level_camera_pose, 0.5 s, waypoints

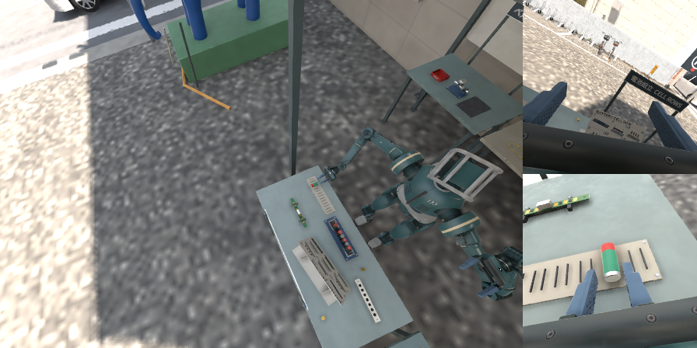R 292 1688 742, -77 57 -30, -37 -1 93, 35. L 751 1097 -1, -89 7 -44, -44 -28 85, 110. Base. Camera 1743, -11 89 44, 99 12 0
R573922436423557470463499593035 L688774250411507456456472585110 B500500500

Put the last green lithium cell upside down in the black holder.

R569930434424557470463500593035
